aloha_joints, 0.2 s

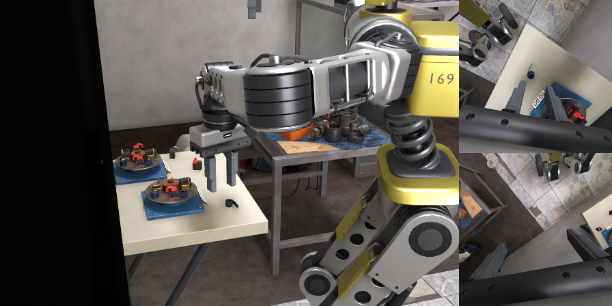R joints -6 130 27 107 -47 93 -150, 345 -314 306, 0 0 -100, 0 100 0, 110. L joints 98 59 -106 127 87 -80 21, 344 214 52, 0 0 -100, 73 69 1, 35. Torso joints 379. Base. Camera 168 1118 511, 16 -90 -40, -99 -17 -1
[1.708, 1.033, -1.850, 2.224, 1.523, -1.403, 0.372, 0.32, -0.110, 2.264, 0.470, 1.870, -0.821, 1.622, -2.614, 1.00, 0.379, 0.000, 0.000, 0.000]

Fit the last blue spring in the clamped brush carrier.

[1.672, 1.041, -1.866, 2.256, 1.479, -1.373, 0.441, 0.32, -0.110, 2.264, 0.470, 1.869, -0.822, 1.622, -2.614, 1.00, 0.379, 0.000, 0.000, 0.000]
